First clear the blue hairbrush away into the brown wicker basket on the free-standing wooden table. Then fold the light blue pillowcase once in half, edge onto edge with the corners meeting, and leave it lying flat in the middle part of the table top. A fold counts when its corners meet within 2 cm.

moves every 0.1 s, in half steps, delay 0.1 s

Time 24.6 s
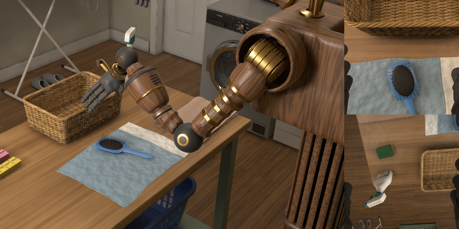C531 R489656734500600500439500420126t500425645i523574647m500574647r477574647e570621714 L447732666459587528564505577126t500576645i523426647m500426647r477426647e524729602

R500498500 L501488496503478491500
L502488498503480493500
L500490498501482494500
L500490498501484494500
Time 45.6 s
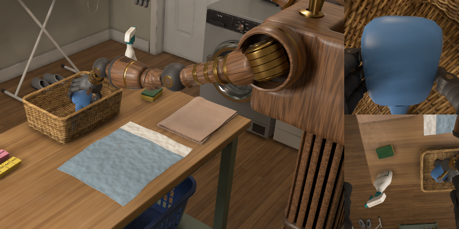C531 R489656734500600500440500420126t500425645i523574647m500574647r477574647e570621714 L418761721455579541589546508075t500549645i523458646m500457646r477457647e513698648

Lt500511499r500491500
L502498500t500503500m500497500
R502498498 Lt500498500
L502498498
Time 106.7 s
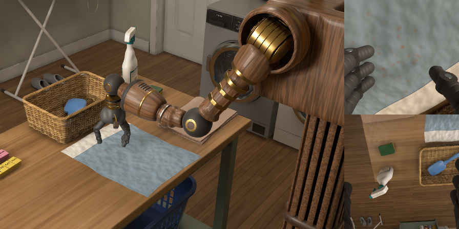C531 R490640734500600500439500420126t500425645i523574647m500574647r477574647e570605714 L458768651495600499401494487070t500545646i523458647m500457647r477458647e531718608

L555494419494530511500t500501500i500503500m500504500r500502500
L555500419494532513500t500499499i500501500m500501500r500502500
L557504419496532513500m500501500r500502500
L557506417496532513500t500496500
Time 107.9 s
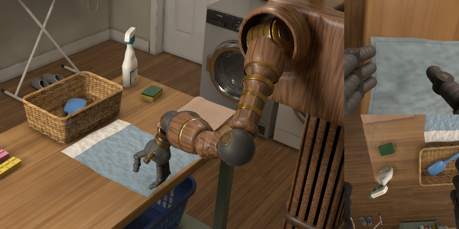C531 R490640734500600500439500420126t500425645i523574647m500574647r477574647e570605714 L492769600465594502422470554065t500542645i523460647m500460647r477460647e552688529

L518538473499510504500
L506548487
L504544497
L502532500
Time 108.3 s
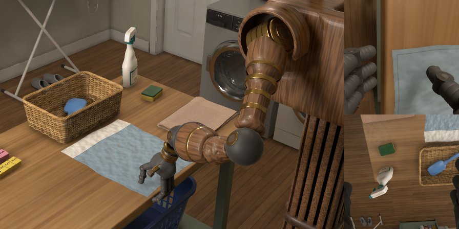C531 R489640734500600500439500420126t500425645i523574647m500574647r477574647e570605714 L495778594464593504426468559065t500542645i523460647m500460647r477460647e556685526

L502522500
L500516500
hold
hold
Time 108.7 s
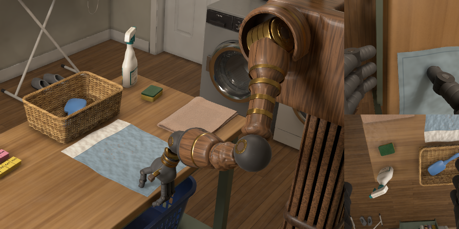C531 R490640734500600500439500420126t500425645i523574647m500574647r477574647e570605714 L495782595462593505426467559065t500542645i523460647m500460647r477460647e562692529

hold
hold
L500506500
L502502500t500496501i500503500m500503500r500503500
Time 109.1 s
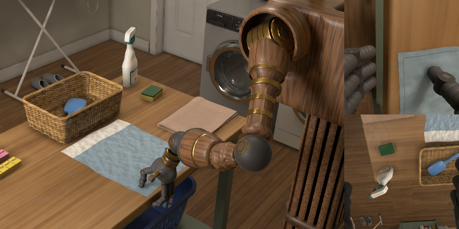C531 R490640734500600500439500420126t500425645i523574647m500574647r477574647e570605714 L495782595462592505426467559066t500543644i523460647m500460647r477460647e563692529

L502500498t500497500i500501500m500502500r500502500
L503502495t500490500i500504500m500504500r500504500
L505502495t500495500i500505500m500505500r500505500
L507500495t500496500i500502500m500502500r500502500
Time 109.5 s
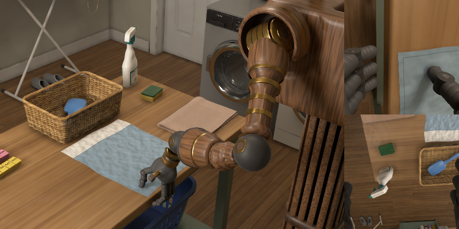C531 R489640734500600500439500420126t500425645i523574647m500574647r477574647e570605714 L496782595463593505426467559062t500542645i523462647m500463647r477463647e562691528

Lt500489499i500505499m500505499r500505499
L505500495t500499500i500505500m500505500r500505500
L505500493t500501500i500505500r500505500
L505500493i500505500m500504500r500504500
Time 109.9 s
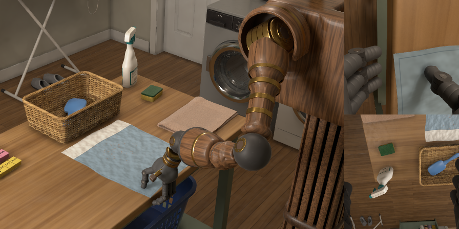C531 R490640734500600500439500420126t500425645i523574647m500574647r477574647e570605714 L497781594463593505426468559054t500539645i523468646m500468646r477468646e562690528

L505500495i500505500m500505500r500505500
L506498497t500495500i500501500m500501500r500501500
L506498497t500497500i500502500m500502500r500502500
L504498497t500489500i500505500m500505500r500504500
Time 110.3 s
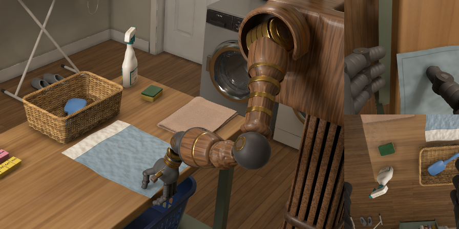C531 R489640734500600500439500420126t500425645i523574647m500574647r477574647e570605714 L498781593463593504426468559051t500540645i523472646m500472646r477472646e561688527

L504498497t500488500
L506498497t500488500i500505500r500504500
L505500495t500488500i500505500m500504500r500504500
L505500495t500487499i500505500m500504500r500504500
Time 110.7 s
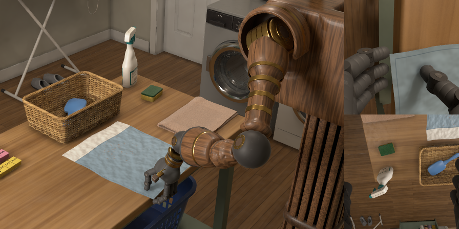C531 R490640734500600500439500420126t500425645i523574647m500574647r477574647e570605714 L499780593463593505426468559038t500532645i523477646m500476646r477476646e561687526

L505502495t500501499m500504500r500504500
L503504495t500497499i500501500m500501500r500501500
L503504495t500488497i500505499m500505499r500505499
Lt500479494i500509497m500508497r500508497
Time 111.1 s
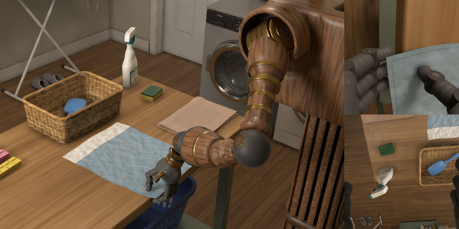C531 R490640734500600500439500420126t500425645i523574647m500574647r477574647e570605714 L499780592463593505426468559032t500529645i523481646m500480646r477479646e561686525

Lt500477492i500510497m500510497r500510497
Lt500481493i500508497m500508497r500508497
Lt500486495i500506499m500506499r500506499
Lt500492498
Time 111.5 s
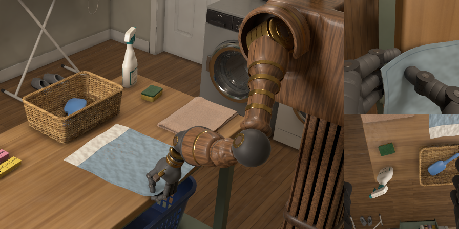C531 R490640734500600500439500420126t500425645i523574647m500574647r477574647e570605714 L499780592463593505426467559004t500511640i523491643m500490643r477489643e560685525

Lt500498501i500500501m500500501r500500501
Lt500501503i500498502m500499502r500499502
Lt500503503i500497502m500498502r500498502
Lt500504503
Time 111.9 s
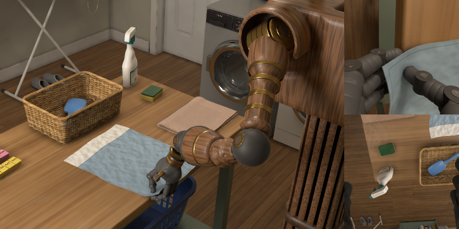C531 R490640734500600500439500420126t500425645i523574647m500574647r477574647e570605714 L499780592463593505426467559003t500511641i523491645m500490645r477489645e560685525

Lt500504503m500499501r500499501
Lt500504503m500499501r500499501
Lt500505503i500499501
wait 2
L498504498t500502502i500502500m500501500r500501500
